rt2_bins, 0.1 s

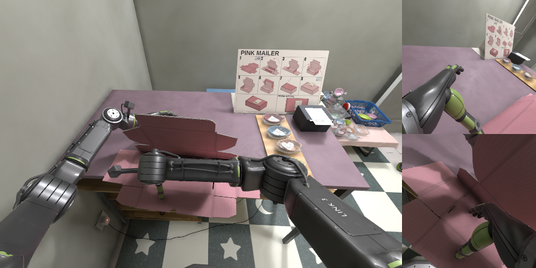R 388 149 822, -8 -1 -100, 99 11 -8, 96, tips 15 -10 124, 22 104 125, 4 103 125, -13 105 121, -28 103 103. L 596 158 864, -19 -77 -61, -97 23 0, 96, tips 18 38 105, 21 -130 107, 4 -130 108, -13 -131 104, -31 -125 83. Base. Head 3 46. Camera 74 4 1369, 71 4 -70, 5 -100 0

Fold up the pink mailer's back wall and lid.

0 128 128 128 128 128 128 0 128 128 128 128 128 128 128 128 128 128 128 128 128 128 128 120 128 124 138 125 128 0 127 127 128 128 128 128 128 128 128 128 128 128 128 128 128 128 128 128 128 128
